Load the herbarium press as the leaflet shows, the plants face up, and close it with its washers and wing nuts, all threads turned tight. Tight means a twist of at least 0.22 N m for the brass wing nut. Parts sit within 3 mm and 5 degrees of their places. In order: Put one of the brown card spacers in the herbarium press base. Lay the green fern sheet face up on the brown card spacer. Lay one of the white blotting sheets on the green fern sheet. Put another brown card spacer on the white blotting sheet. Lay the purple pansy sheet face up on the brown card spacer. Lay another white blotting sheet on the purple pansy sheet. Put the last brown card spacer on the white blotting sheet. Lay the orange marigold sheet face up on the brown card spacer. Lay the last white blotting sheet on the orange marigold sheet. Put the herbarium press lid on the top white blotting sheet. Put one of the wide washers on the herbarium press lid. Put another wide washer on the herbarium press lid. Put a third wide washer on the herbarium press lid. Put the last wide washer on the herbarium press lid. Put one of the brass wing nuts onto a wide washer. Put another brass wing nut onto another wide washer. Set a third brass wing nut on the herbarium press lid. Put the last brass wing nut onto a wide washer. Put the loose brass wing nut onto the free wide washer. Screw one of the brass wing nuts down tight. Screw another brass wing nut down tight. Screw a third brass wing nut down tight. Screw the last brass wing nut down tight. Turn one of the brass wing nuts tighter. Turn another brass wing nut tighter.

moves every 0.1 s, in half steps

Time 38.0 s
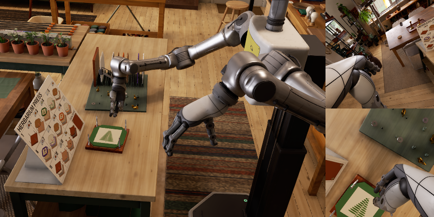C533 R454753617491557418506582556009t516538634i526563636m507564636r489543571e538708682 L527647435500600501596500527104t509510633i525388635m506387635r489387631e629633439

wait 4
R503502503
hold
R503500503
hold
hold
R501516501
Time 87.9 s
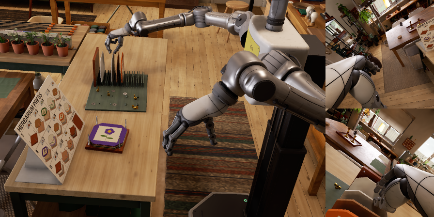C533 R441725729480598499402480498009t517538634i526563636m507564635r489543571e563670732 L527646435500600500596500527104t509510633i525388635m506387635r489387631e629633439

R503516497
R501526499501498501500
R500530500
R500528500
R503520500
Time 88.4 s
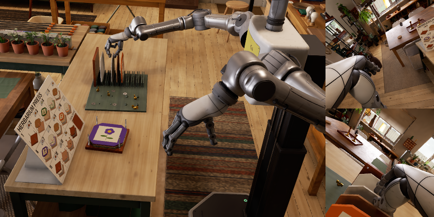C533 R441732729480598499402480497009t517538634i526563636m507564635r489543571e563674731 L527646435500600500596500527104t509510633i525388635m506387635r489387631e629633439

R503510500
hold
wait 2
Rt500502501i500496500m500496500
Rt501504501i500494500m500495500
Rt501504500i500494500m500495500
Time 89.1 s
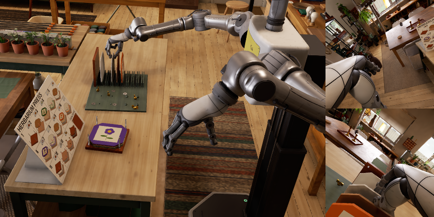C533 R441733729480598499402480497005t517540635i526560636m507561636r489543571e563675731 L527646435500600500596500527104t509510633i525388635m506387635r489387631e629633439

Rt501506500i500494500m500495500
Rt501505498i499497499m500498499
R503502500t501512496i498495497m500496497r500500498
Rt502518493i497492496m499494496r500500497
Rt502519493i498492495m499493496r500500497
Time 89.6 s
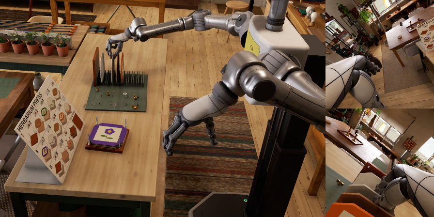C533 R441733729480598499402480497000t517542635i525557636m507558635r489543570e563675731 L527646435500600500596500527104t509510633i525388635m506387635r489387631e629633439

Rt502518494i498490496m499492497r500500497
R503494500t501517494r500500497
R503476500t501517493m500492496r500500497
R500454500t501517494r500501497
R503430500t501517494r500501497
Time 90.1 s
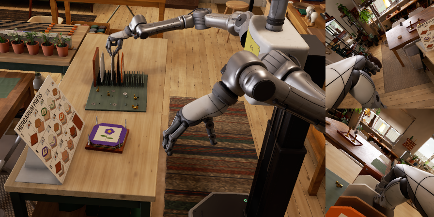C533 R441729729480598499402480497000t517543634i526558636m507558635r489544565e563672732 L527646435500600500596500527104t509510633i525388635m506387635r489387631e629633439

R503406500t501517494r500501497
R503390500t501517493
R503380500t501518493m499493497r500501498
R504380493499502496500t501518493
R506386480500504489500t501518494r500502499
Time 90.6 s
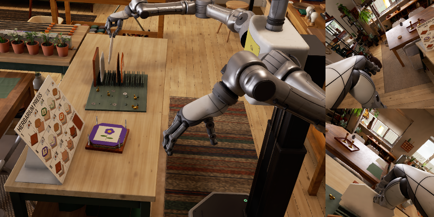C533 R441698728481598499402481498000t517543634i526558636m506558635r489545561e564657735 L527646435500600500596500527104t509510633i525388635m506387635r489387631e629633439

R511406462499514479500t501518494e466446488
R514438440496528470500t501518494e451460478
R515468423495538466500t501518493e439476467
R515494411494542464500t501518493
R515512403492544466500t501518493
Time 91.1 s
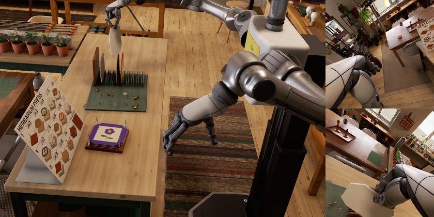C533 R445683714503600498402504520000t517543635i526558636m506558635r489547560e552648729 L527646435500600500596500527104t509510633i525388635m506387635r489387631e629633439

R515524394490546466500t500517494
R515534391485546467500t500517494
R514546387482544470500t500517494
R514554384481544471500t500518493e441524441
R514560382479544473500t500518493
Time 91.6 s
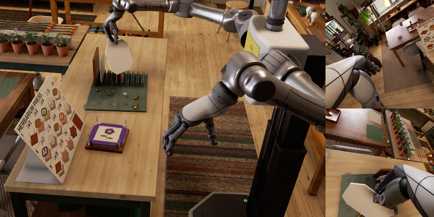C533 R450692680529592475428538558000t517543635i526558636m506558635r489547560e535653715 L527647435500600500596500527104t509510633i525388635m506387635r489387631e629633439

R514562384477544475500t500518493
R514566387474544478500t500517493
R514566390472542480500t500517493
R513568391471542484500t500517493
R512568397469544485500t500518494e491558464
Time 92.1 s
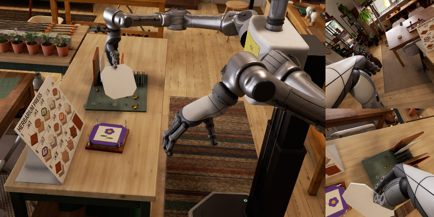C533 R453709647529576442465565567000t517542634i526558636m506557635r489547560e527668702 L527647435500600500596500527104t509510633i525388635m506387635r489387631e629633440

R512566400468546486500t500518494m500494497e499560470
R509562405466546491500t500518493e508564476
R508558412465546495500t500518493
R506554420468544498500t500518493
R505552429470538501500t499518493
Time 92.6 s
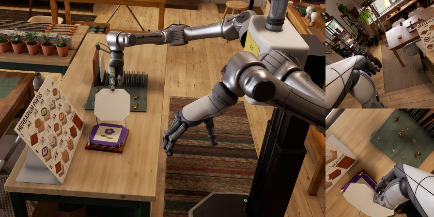C533 R454724620504552415498586552000t517542635i526558636m507558635r489547560e530686696 L527647435500600501596500527104t509510633i525388635m506387635r489387631e629633440

R501552449477528502500t499518493
R499560470487516501500t499518493
R499558487496508501500t499518493
R501546499501504501500t499518493
R503528503t499518493
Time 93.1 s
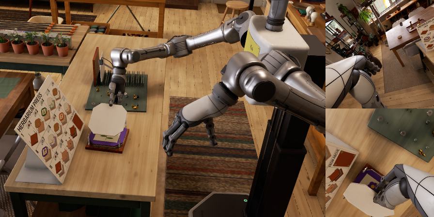C533 R453738611491543410505590543000t517542635i526558636m507558635r489547560e534698691 L527647435500600501596500527104t509510633i525388635m506387635r489387631e629633439

R503512503t499518493
Rt499518493
Rt499518493
Rt499518493
Rt499518493
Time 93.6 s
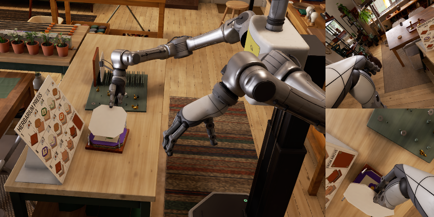C533 R453740611491543410504590543000t517542635i526558636m507558635r489547560e535698691 L527647435500600501596500527104t509510633i525388635m506387635r489387631e629633439

Rt499518493
R501500504t499517493
Rt499517493
Rt499518493
Rt499518494
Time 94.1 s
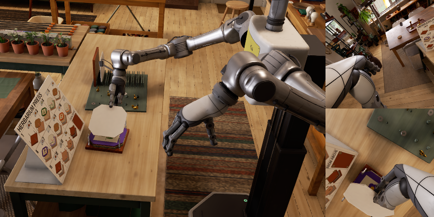C533 R453740612491543410504590543000t517542634i525557636m507557635r489547560e535698691 L527647435500600500596500527104t509510633i525388635m506387635r489387631e629633439

Rt499518494
R501504501t498518493
R503514503503498500500t498518493
R501526504t498518493
R500540506506498500500t498518493
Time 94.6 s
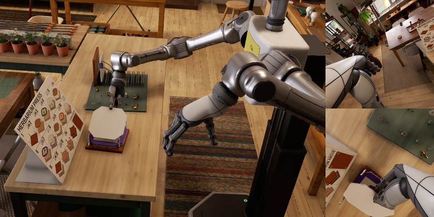C533 R453744612492545411504589545000t517542635i526557636m507557635r489547560e535699691 L527647435500600500596500527104t509510633i525388635m506387635r489387631e629633439

R501552504510496499500t498518493
R500554503511498497500t498518493m500495498
R500550503513500499500t498518493
R503546503511500500500t498517493m500494497
R503538503511500500500t498517494m499493497
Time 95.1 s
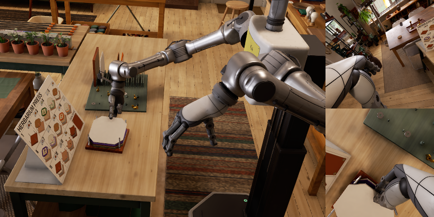C533 R453758613494554416504584554000t517543634i526558636m507559636r489547560e534701685 L527647435500600500596500527104t509510633i525388635m506387635r489387631e629633439

R503528506508500500500t498516494
R501514504t498516494m499492496
R503508503t498516494
Rt498516494i497488495
Rt497516494
Rt497516494
R501500504t498512496i498491497m499494497
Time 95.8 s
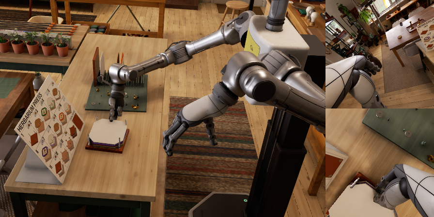C533 R453760613494556417504583556000t517543634i525559636m507559636r489547560e534702684 L527647435500600500596500527104t509510633i525388635m506387635r489387631e629633439

R503500506t499504499i500497499m500498499
R504500507t500499500i500501500m500501500
R503500511
R504502516501502499500t500499500e498490510
R505504517501504499500i500501500m500501500
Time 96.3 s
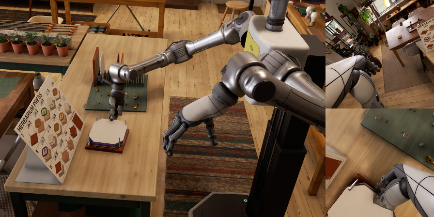C533 R453760615494556418504583556004t517541635i526561636m507561636r489547560e534702686 L527647435500600501596500527104t509510633i525388635m506387635r489387631e629633439

R504506516t500498500i500503500m500503500
R503506511500502500500i500504500m500504500
Ri500503499m500502499r500498504
R501502499i500501499r500499505
R500500492r500499506
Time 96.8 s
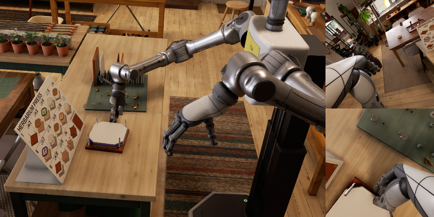C533 R454761617492557418506582557009t517539635i526564635m507564636r489545563e535702687 L527647435500600500596500527104t509510633i525388635m506387635r489387631e629633439

R502500487i500499500r500499506
R502500487t500499500r500499505
R502500490r500498504
Rr500499502
R501492507
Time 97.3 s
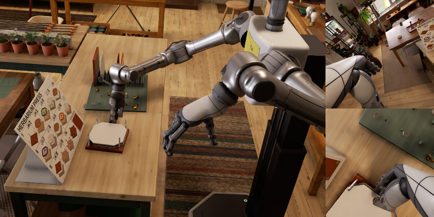C533 R454761614492557418506582557010t516538635i526563635m507564635r489544571e534702685 L527647435500600500596500527104t509510633i525388635m506387635r489387631e629633439

R502482514
R504464516
R502452514
R504454510
R503464506
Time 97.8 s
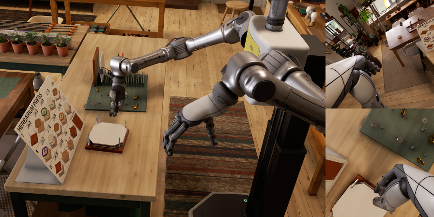C533 R454751617492557418506582557010t516538635i526563635m507564635r489543571e534698689 L527646435500600500596500527104t509510633i525388635m506387635r489387631e629633439

R501482504
R501496501499500501500
hold
hold
R514480514501488499500i500501500
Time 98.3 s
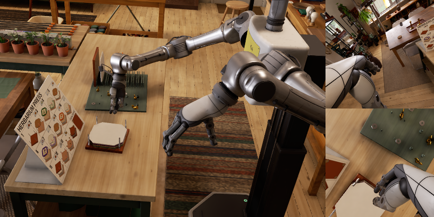C533 R454749617492557418506582556010t516538635i526563635m507564635r489543571e534698690 L527647435500600500596500527104t509510633i525388635m506387635r489387631e629633439

R528458532504476499500
R535438555513466502500
R542426570520456503500
R539422582525452503500e496422554
R533426590528452506500
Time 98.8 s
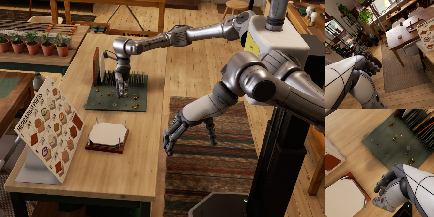C533 R463735630513566426487575565010t516538635i526564635m507564635r489543571e534684703 L527646435500600501596500527104t509510633i525388635m506387635r489387631e629633439

R526434600531452509500
R521440604529454511500
R516444612528454515500
R511450616526454516500
R506458619525454518500
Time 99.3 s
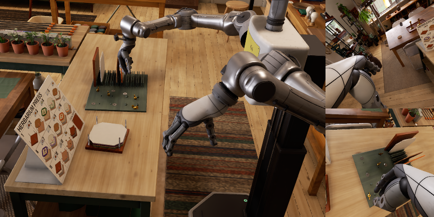C533 R468718659530585457450552569010t516538635i526564635m507564635r489543571e541668718 L527647435500600501596500527104t509510633i525388635m506387635r489387631e629633439

R500464619524454522500
R494472619521456525500
R491480619518456524500e564460550
R486488616516456526500e564462544
R480494613513456529500
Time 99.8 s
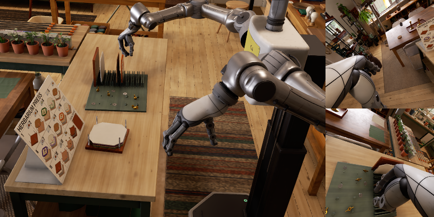C533 R466710696520597490413523544010t516538635i526564635m507564635r489543571e558657732 L527646435500600501596500527104t509510633i525388635m506387635r489387631e629633439

R473502605511456531500
R469512601509456533500
R465520591506458533500
R461526578504462530500
R463530563501472527500
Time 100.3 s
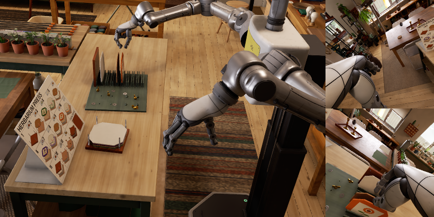C533 R455713722495600501400494506010t516538635i526564635m507564635r489543571e570656738 L527646435500600500596500527104t509510633i525388635m506387635r489387631e629633439

R466534546501482524500
R475540529500492517500
R484542518498498513500
R493540507
R499530501
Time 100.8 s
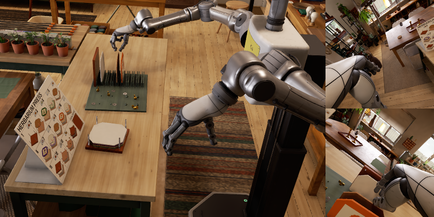C533 R448723730481598500402481497010t516538635i526564635m507564635r489543571e570664737 L527646435500600500596500527104t509510633i525388635m506387635r489387631e629633439

R503518500
R503506500
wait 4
R501502499
hold
hold
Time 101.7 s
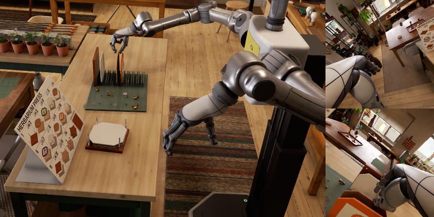C533 R448725730481598499402481497010t516538635i526564635m507564635r489543571e570665736 L527646435500600500596500527104t509510633i525388635m506387635r489387631e629633439

hold
R501508499
R501518499
R503528500
R503534500
R501530499
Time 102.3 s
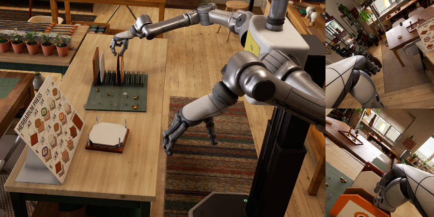C533 R448730729481598499402481497010t516538635i526564635m507564635r489543571e569669736 L527646435500600500596500527104t509510633i525388635m506387635r489387631e629633439

R503520500500500503500
R503510500
R503504500
hold
hold
Rt501504500i500496500m500496500
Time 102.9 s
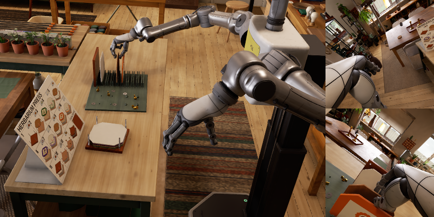C533 R448733729480598499402480497010t516538635i526564635m507564635r489543571e569671735 L527646435500600500596500527104t509510633i525388635m506387635r489387631e629633439

Rt501506500i500495500m500495500
R503502500i500494500m500495500
Rt501505500i500494500m500494500
Rt500504499i499498499m499498499
Rt501511496i499496498m499496497r500500498
